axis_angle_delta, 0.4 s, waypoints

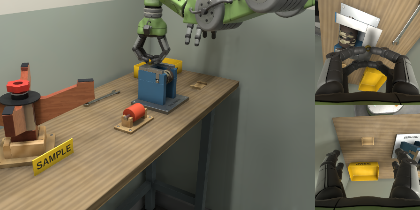R 441 -234 186, 0 0 -100, 3 100 0, 126, tips 18 -74 147, 18 74 147, -18 74 147, -18 -74 147. L 529 -32 127, 0 1 -100, 96 28 0, 7, tips 18 12 131, 18 -11 131, -18 -6 129, -18 6 129. Base. Camera -33 922 447, 45 -80 -39, -87 -50 3

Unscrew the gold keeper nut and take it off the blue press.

right position: -0.1 0.0 0.0
left position: 1.0 1.3 -0.2; rotation: 0.00 -0.01 1.00 54.5; gripper: 0.0; thumb: 0.0 -1.3 -0.9; index: 0.0 1.8 -1.2; middle: 0.0 1.6 -1.1; ring: 0.0 -1.6 -1.2
base: 0.0 0.0 0.0
